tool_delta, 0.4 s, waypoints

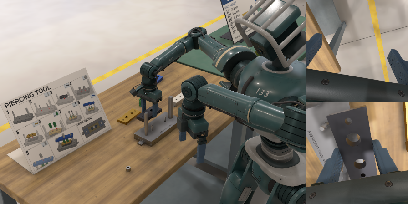R -17 968 1549, 0 100 0, -78 0 62, 50. L 117 753 1001, 0 100 0, 37 0 -93, 110. Base. Camera 1052, 0 51 86, 100 0 0

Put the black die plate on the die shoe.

R494455503500500500490 L501501500 B500500500
